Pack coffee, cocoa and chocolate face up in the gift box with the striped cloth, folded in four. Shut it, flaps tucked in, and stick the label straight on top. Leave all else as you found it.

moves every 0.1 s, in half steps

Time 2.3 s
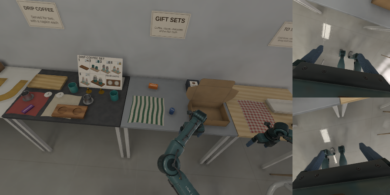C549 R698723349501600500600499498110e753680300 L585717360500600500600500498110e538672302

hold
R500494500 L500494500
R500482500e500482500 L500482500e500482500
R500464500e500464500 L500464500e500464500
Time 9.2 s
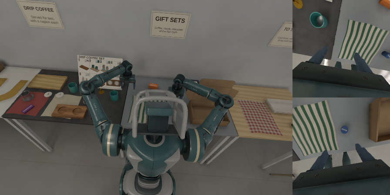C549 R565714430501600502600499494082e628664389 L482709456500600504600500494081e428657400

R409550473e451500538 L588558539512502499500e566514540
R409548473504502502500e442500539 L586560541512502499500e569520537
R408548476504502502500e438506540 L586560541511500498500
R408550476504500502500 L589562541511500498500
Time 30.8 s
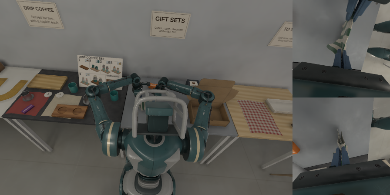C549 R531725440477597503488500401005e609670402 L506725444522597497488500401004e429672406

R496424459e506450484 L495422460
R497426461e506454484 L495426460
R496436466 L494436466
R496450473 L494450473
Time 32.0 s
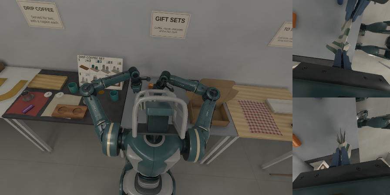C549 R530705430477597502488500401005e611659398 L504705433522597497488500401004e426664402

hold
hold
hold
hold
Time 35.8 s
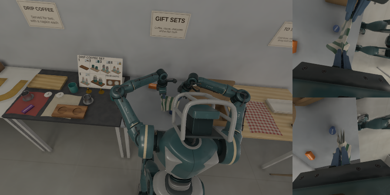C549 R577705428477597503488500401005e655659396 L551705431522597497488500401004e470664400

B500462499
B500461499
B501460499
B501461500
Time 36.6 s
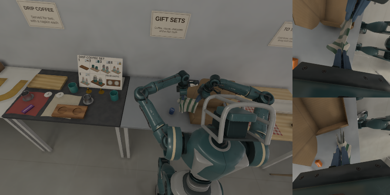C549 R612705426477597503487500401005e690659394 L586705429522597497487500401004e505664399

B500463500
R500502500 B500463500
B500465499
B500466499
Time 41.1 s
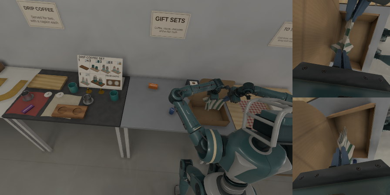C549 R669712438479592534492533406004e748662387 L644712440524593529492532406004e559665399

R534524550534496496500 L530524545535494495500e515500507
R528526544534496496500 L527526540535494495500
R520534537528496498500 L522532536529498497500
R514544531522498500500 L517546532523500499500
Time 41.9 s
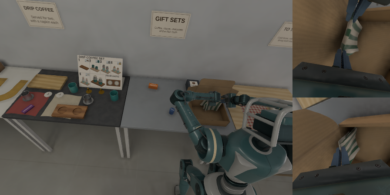C549 R676731448480580557496558418004e754672386 L650731449526580555496558418004e564672403

R499548467481500501500e499514503 L498548465484500501500
R497546461481500501500e501514502 L497548461479500502500
R498546458481500501500e501514502 L497546461479500502500
R500548457479500502500e503516501 L498546458479500502500
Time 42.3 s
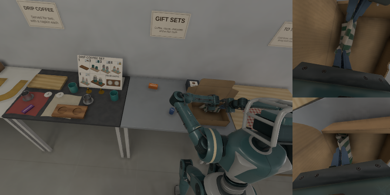C549 R675741439480587545495545411004e754676386 L650741441525587543495545411004e564676404

R498546458479500502500e501516502 L497546456481500501500
R498546458481500501500e499516503 L498546458481500501500
R498544458480500499500 L496546459481500501500
R498544458481500501500 L498544458481500501500
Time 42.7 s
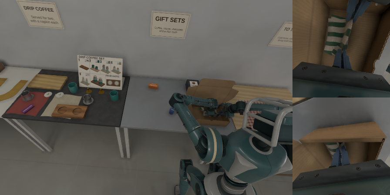C549 R675751430479593532495531405004e754679387 L649751431524592530495532405004e564681404

R500542461483500500500 L497542461481500501500
R500538464484500501500 L498538465484500501500
R498522479491500501500 L498522479491500501500
hold
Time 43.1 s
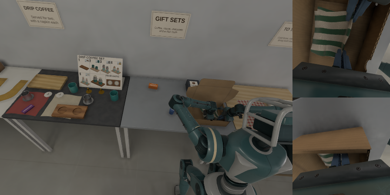C549 R674758424478595523495523403004e754683387 L649758425524595521495523403004e564685404

L500500500
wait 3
R502500499499500498520 L499498498500500500520
R501498497
R499498496496500501500 L499498496496500501500
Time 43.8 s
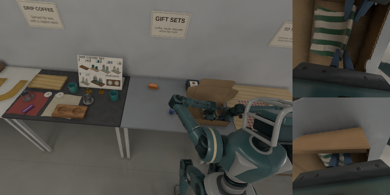C549 R674758424479595523495522403019e754683387 L649757425524595521495523403017e564685404

R500496493491500501500 L499498491491500501500
R501490487483502500500 L498490487484500501500
R499478484478500500500 L499478484477500501500
R498456487484500501500 L499456488483500500500
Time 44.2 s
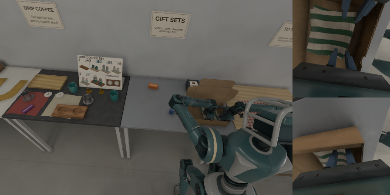C549 R674755421479597512495511401024e753682387 L648755422523597509495511401024e564684404

R499434496493500500500 L501434494493500500500
R500418500496500501500 L499418498496500501500e497458495
R501414502496500501500e500456493 L500414500496500501500e497452492
R501426502497500499500 L501424502
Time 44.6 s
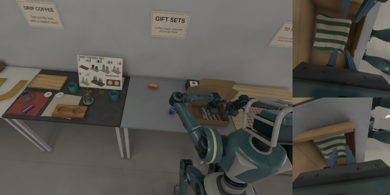C549 R674738420478597507494506400024e754674386 L648738422523597505495506400024e563675403

R498444501 L501442502498500501500
R498468501 L500470500
R501490502 L500492500
hold
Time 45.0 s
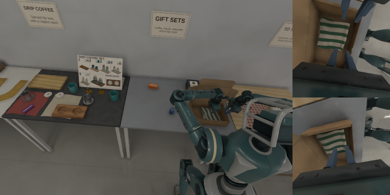C549 R674730420478597507495506400024e754670385 L648730422522597504495505400024e563672403

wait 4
L498502501
hold
hold
hold
B500501499
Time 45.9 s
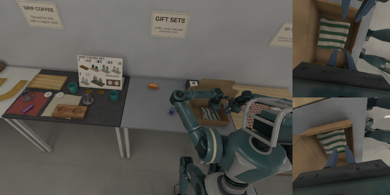C549 R674730421478597507495506400024e754671385 L648731422522597504495505400024e563672402

B500504497
B500508493
B500512489
B500515486
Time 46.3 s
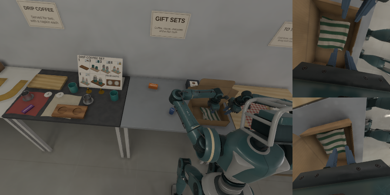C549 R673730420478597507493506400024e752671383 L647731422522597504493505400024e561672404

B500519482
B500522479
B500525476
B500528474
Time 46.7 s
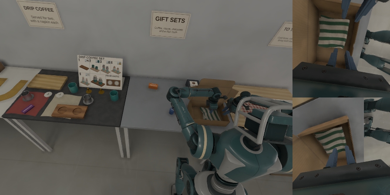C549 R670730419479597508486506401024e747671377 L644731423523597502486505401024e558672411

B500531472
B500533470
B500534468
B500536466
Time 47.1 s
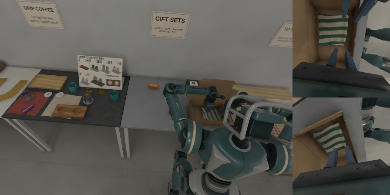C549 R665730418480597510477506403024e738671369 L640731424523597500477505403024e553672420

B500537465
B500538465
B500538465
B501538465
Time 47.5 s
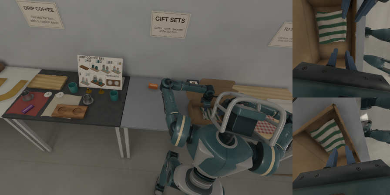C549 R660730417481597513467506406024e726671361 L635731426523597498467505406024e548672431

B501537465
B500535467
B500533469
B500532470
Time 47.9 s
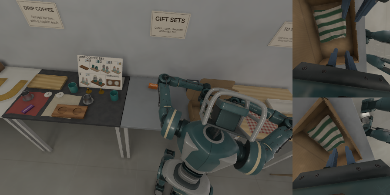C549 R654730417482597515457506410024e715671354 L631730428522597495457505410024e544672443

B500530472
B500527474
B500524477
R500500500498500501500 L502500499 B500521480
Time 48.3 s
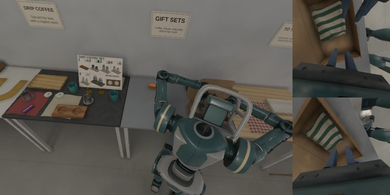C549 R650730417483597516450506414024e705671350 L628731430522597494450505413024e543672452

B500518484
B500514487
B500510491
B500506494
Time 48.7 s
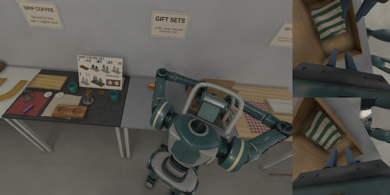C549 R648730418484597516446505416024e700671348 L626731432522597493447505416024e542672457

hold
hold
hold
R486496505502486496540 L470500506501498502540
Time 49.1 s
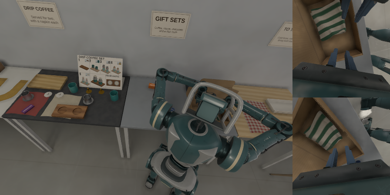C549 R648730418484597516446505416024e700671348 L626731432521597493446505416024e542672457

R471492508504472495540 L439500513499496503540
R459488511505462494540 L413500518499492503540
R455486512506454491536 L400500520501492504536
R450484512508450490500 L394500522502492506500e399500487
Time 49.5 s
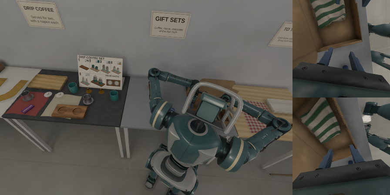C549 R640728420484598515472510405057e696670354 L608730435520598494450505413057e525673457

R449484513508448490500 L393500527500492507500e396502479
R450484512506450491500 L402500541500490507500e403510474
R451484514506450491500 L411502558500490507500e415514471
R451486514508450490500 L429502577500490507500
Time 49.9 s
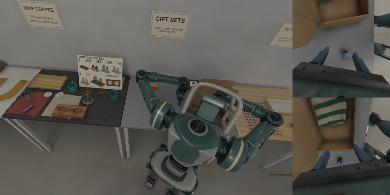C549 R629724423486598514511516402075e690668363 L587731444515599496457503410075e503675451

R450488512508450490500 L445500593500490507500
R451490514506450491500 L458498601502492506500
R453494513507450493500 L463500602502492506500
R453498513509450492500e467496533 L463504602502490506500
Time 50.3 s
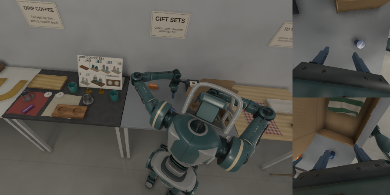C549 R618722426487598514549519415075e683667371 L576731466511599497463501407075e497677449

R453502513508450490500e464494532 L460508600502490506500
R450508515508450490500e460500534 L450514597502492506500
R449514513506452491500e462506533 L443520590502492506500
R449520513506450491500 L434526584503490505500
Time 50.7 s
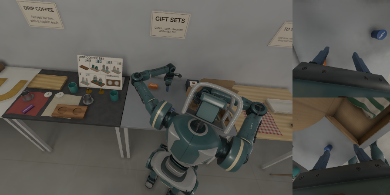C549 R607724429489598515579518441075e674667379 L565733487507600498469500405075e497678449

R450526512508450490500 L429532577503492505500
R450530512509450492500 L428532576502492506500
R450532515507450493500 L428532576502492506500e508502504
R450534515506450491500 L430532575502492506500
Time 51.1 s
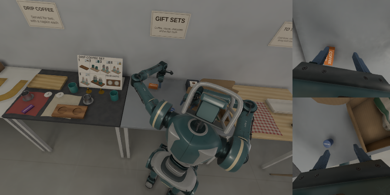C549 R595730432490598516596514476075e665671385 L549741504503600499475500403075e497680449

R450532512508450490500 L432528571503492505500
R450532512509450492500 L446524556502494503500
R450534512509448492500 L461518542501494502500
R453532513508450490500 L481510522501496502500
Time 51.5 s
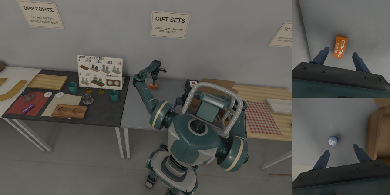C549 R584737435491598517599507515075e655675391 L536746517501600500480500402075e501683451

R455530512506454491500 L493502507
R462524512505462494500
R471518508505472497500
R485510503503486498500
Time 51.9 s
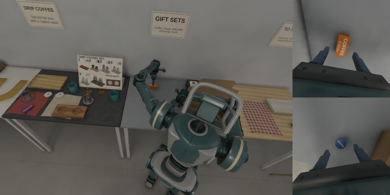C549 R576743437491598518590501543075e647678393 L536746517500600500481500402075e501683451

hold
R501500502500500500500
hold
R500500500
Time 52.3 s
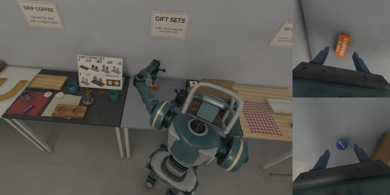C549 R575743438491598518589500545075e647679394 L536746517500600500481500402075e501683451

R500504500500500500497 L502504499500500500497
R502524503 L504522495500502500500
R503546505500500500497 L504542492500504500500
R500552507 L503548493500504500497
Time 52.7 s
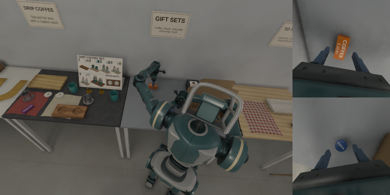C549 R576749438491598518589500545069e646681394 L536751516500600500479500402072e501685451

R498546508500500500497 L502544496
R498544508 L502540499500500500497
R497538507500500500497 L500536500
R498524504 L500522500500500500497
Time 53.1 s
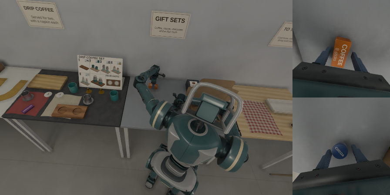C549 R575758440491598518589500545063e644687394 L536760516500600500479500402066e502688452

R499506503501500502497
R500500500 L500500500500500500497
R500500500500500500500
L500500500500500500497
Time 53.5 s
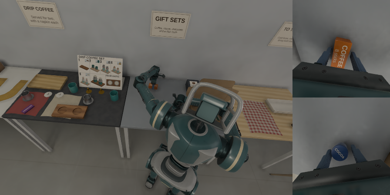C549 R575759440490598519589500545060e644687394 L536761516500600500479500402060e502688452

R500500500500500500497
L500500500500500500497
R500500500500500500497 L500500500
L500500500500500500497
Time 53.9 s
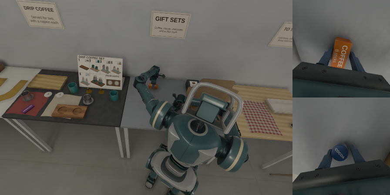C549 R575759440490598519589500545054e644687394 L536761516500600500479500402054e502688452

R500500500500500500497
L500500500500500500497
R500500500500500500497
L500500500500500500497
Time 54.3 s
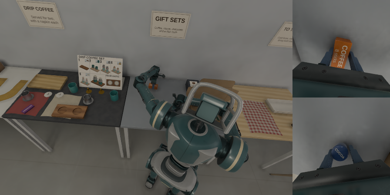C549 R575759440490598519589500545048e644687394 L536761516500600500479500402048e502688452

R500500500500500500497
L500500500500500500497
R500500500500500500497
L500500500500500500497
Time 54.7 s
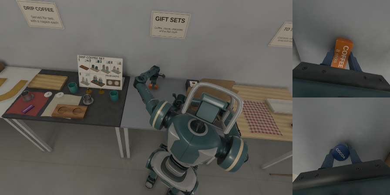C549 R575759440490598519589500545043e644687394 L536761516500600500479500402042e502688452

R500500500500500500497
hold
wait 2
R500472500 L500476500e497484499
R500442500 L500450500
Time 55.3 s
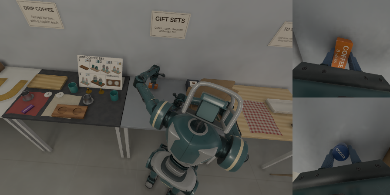C549 R575755440490598519589500545043e644686394 L536757516500600500479500402041e502687452

R503418501 L500426500
R510408500500502500500 L500416500
R535412505500508500500 L500410500
R563430510500516500500 L499414498
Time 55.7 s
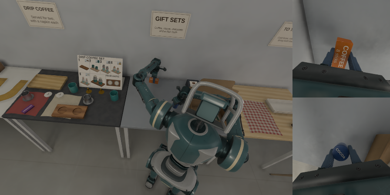C549 R581736441491598519591500541043e649676393 L536739516500600500479500402041e500681451

R585460515500524500500 L501432497
R599484517499528498500 L500452500
R603496517499528498500 L501476502e504486499
R605498518500528500500
